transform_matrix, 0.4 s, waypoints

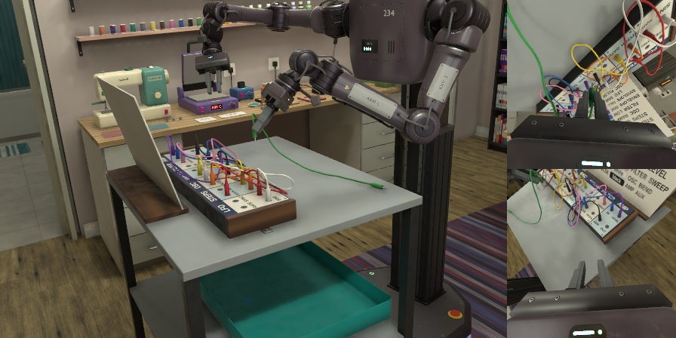R 453 -430 206, 32 46 -83, 70 -71 -11, 22. L 558 -64 160, 59 -26 -77, 74 55 39, 10. Base. Camera 1323 942 491, -56 -76 -33, -79 61 -6
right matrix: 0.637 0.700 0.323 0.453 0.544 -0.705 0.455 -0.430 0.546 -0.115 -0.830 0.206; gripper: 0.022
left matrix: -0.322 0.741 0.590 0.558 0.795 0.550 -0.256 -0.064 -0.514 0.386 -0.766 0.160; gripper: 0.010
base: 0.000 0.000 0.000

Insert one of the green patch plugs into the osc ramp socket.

right matrix: 0.637 0.700 0.322 0.453 0.544 -0.705 0.456 -0.431 0.546 -0.115 -0.830 0.206
left matrix: -0.718 0.273 0.640 0.635 0.245 0.960 -0.135 -0.045 -0.652 0.060 -0.756 0.151; gripper: 0.000
